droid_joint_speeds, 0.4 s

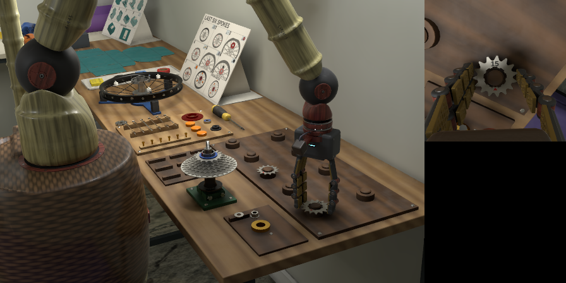R joints 15 27 37 87 0 29 -52, 572 -144 840, -1 0 -100, 59 -81 -1, 64. Torso joints 269. Camera -1 -1190 1487, 28 88 -38, 94 -32 -6

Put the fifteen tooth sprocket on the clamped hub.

[0.00, -0.03, -0.01, 0.01, 0.00, 0.02, 0.00, 0.56, 0.000]
